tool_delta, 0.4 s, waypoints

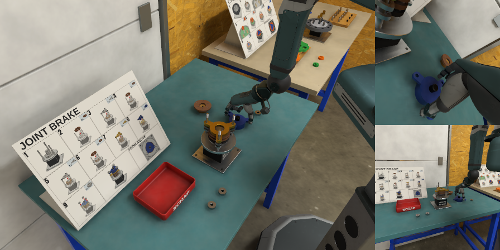R 196 754 847, 3 100 9, -88 -1 47, 57, tips 15 -2 124, 15 96 126, 6 44 74. Base. Camera 790, 0 69 73, 100 0 0

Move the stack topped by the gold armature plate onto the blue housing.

R525504354499500491500t500500500m500500500
